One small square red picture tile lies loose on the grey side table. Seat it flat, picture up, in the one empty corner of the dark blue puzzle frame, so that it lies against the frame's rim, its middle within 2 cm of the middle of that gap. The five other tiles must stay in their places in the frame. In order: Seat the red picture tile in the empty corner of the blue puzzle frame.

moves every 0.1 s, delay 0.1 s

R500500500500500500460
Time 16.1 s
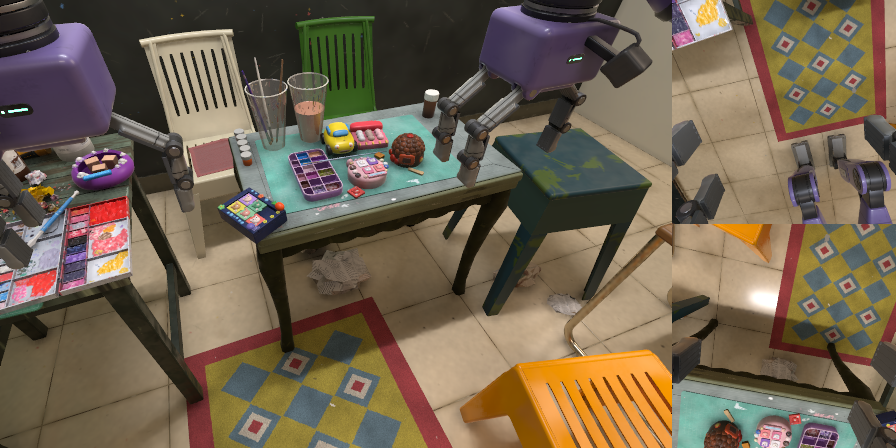C545 R550565343500600500406500466128e616521294 L444562310500600500594500534128e382513254

R497501503500507500460
R493503509500518500460
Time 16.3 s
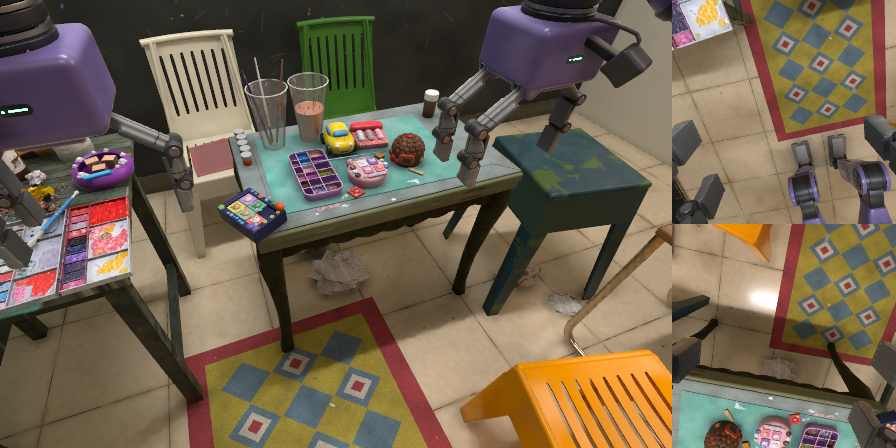C545 R550565344500600500405500470128e616522294 L444561310500600500594500534128e382513254

R489505515500529500500
R485506519500538500460
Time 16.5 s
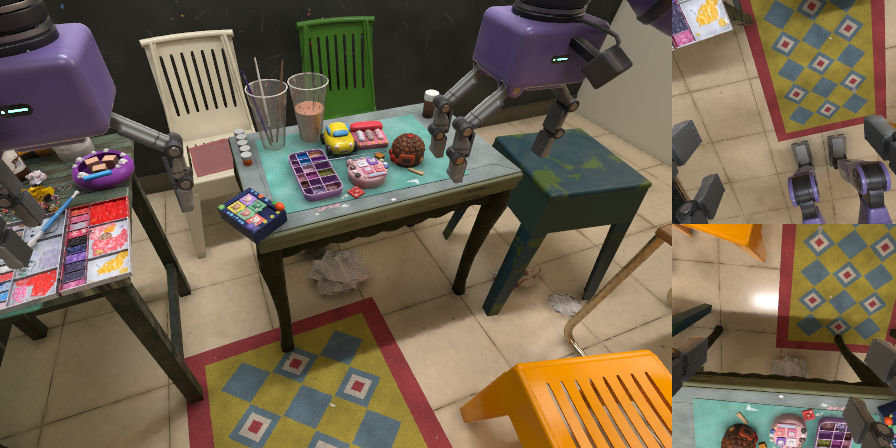C545 R548566347500600500400500491105e613527298 L444562310500600500594500534128e382513254

R483506520500543500460e480511521
R482507521500545500460e480505519
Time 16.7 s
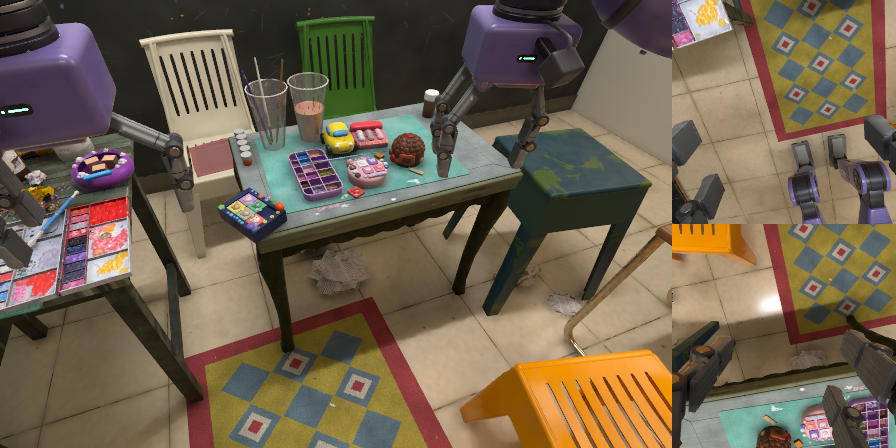C545 R544568351500600499403500523088e608530303 L444562310500600500594500534128e382513254

R483506521501545500460e481502517
R483508521501544500460e481505516
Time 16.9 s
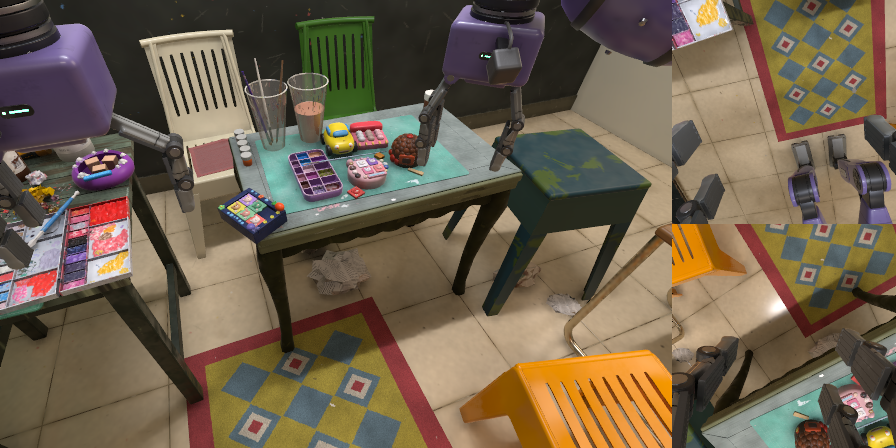C545 R540569356500600500416500555064e604531307 L444562310500600500594500534128e382513254

R484507521501544500473e481505515
R483508521500545500500e481501514
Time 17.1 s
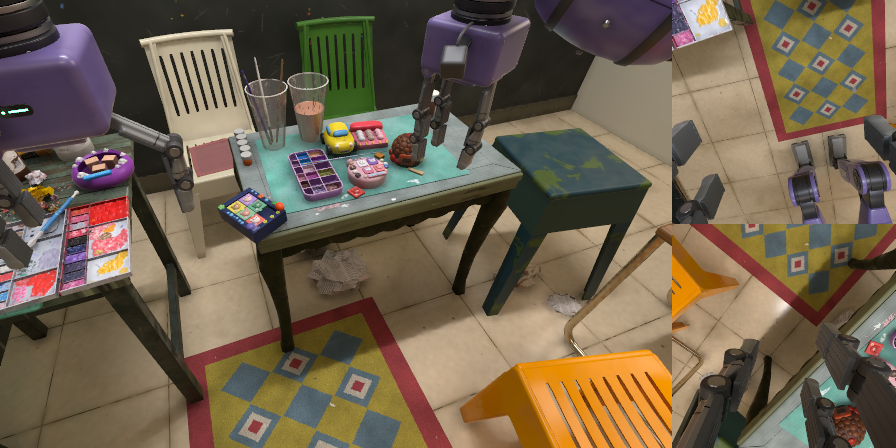C545 R536571360500600500439500579048e600532310 L444562310500600500594500534128e382513254

R483508521501545500500
R483509521501544500500
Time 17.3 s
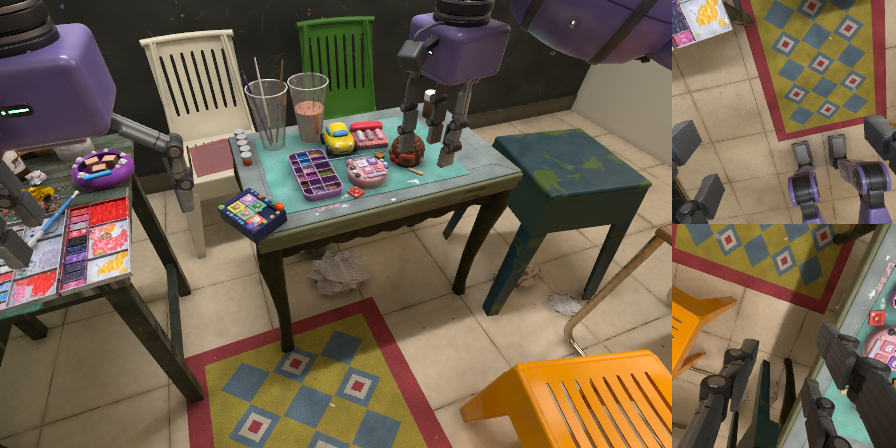C545 R533573365501600500469501595037e595533314 L444562310500600500594500534128e382513254

R484509520501544500500
R484510520501545500500
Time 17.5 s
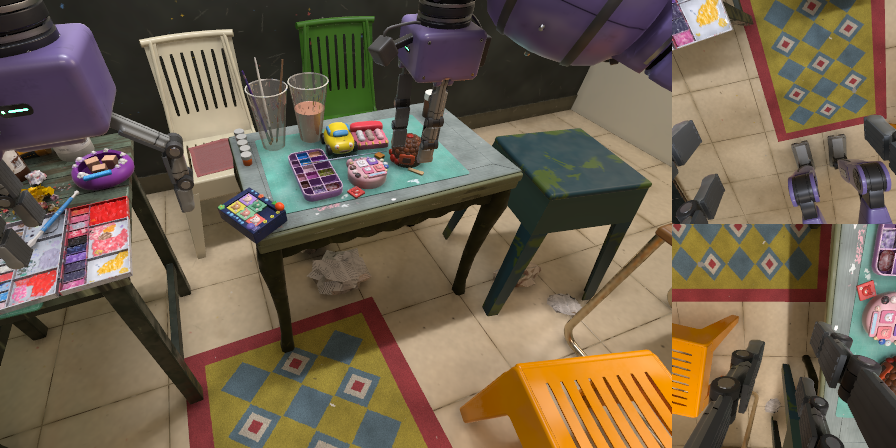C545 R529574370501600500502500600037e590535317 L444562310500600500594500534128e382513254

R484510520501545500500
R484510520501544500500
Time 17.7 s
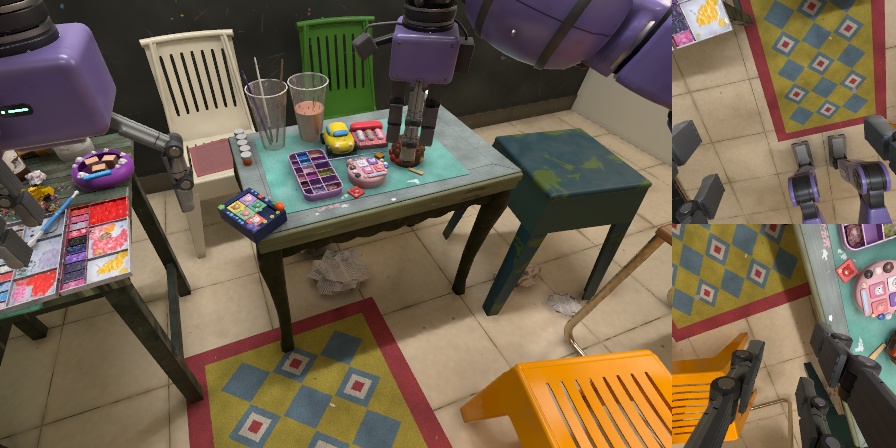C545 R525577374500600499535500594037e585537319 L444562310500600500594500534128e382513254

R484511520501544500500
R484512520501545500500
